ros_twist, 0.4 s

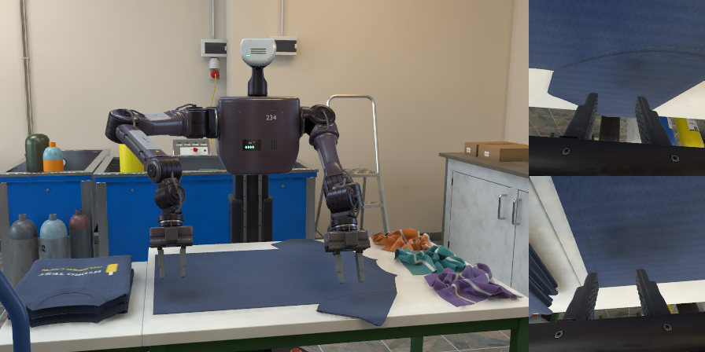R 621 -320 867, 44 0 -90, 0 100 0, 42. L 719 132 862, 44 1 -90, 0 100 0, 42. Base. Camera 2038 -337 1349, -97 18 -16, 18 98 0

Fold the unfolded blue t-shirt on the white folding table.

right_twist: {linear: {x: 0.049, y: -0.034, z: -0.008}, angular: {x: 0.00, y: -0.11, z: 0.00}}
right_gripper: {position: 0.042}
left_twist: {linear: {x: 0.050, y: -0.006, z: 0.002}, angular: {x: 0.00, y: -0.12, z: -0.02}}
left_gripper: {position: 0.042}
cmd_vel: {linear: {x: 0.000, y: 0.000}, angular: {z: 0.000}}
